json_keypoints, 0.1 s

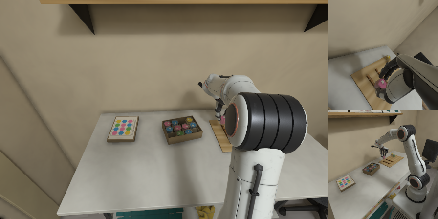R 678 -229 146, 3 -6 -100, 37 -93 7, 35, tips 22 37 176, 33 91 178, 9 97 178, -14 61 80, -31 59 72. Base. Camera 29 152 699, 80 -4 -60, -5 -100 0
{"arm": {"points": [674.5, -221.6, 265.7, 667.5, -203.6, 144.0, 688.0, -255.0, 147.9], "thumb": [21.9, 37.2, 176.4], "index": [33.4, 91.2, 178.0], "middle": [8.7, 96.6, 177.8], "ring": [-14.1, 60.5, 79.5], "little": [-31.0, 58.9, 72.5]}, "base": [0.0, 0.0, 0.000]}

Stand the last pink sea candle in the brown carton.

{"arm": {"points": [672.9, -166.0, 262.4, 668.3, -153.5, 141.4, 681.0, -191.9, 143.7], "thumb": [22.4, 45.7, 174.5], "index": [33.1, 88.6, 177.2], "middle": [8.6, 91.3, 176.8], "ring": [-14.2, 60.2, 79.6], "little": [-30.2, 58.6, 73.0]}, "base": [-0.1, -0.2, 0.000]}
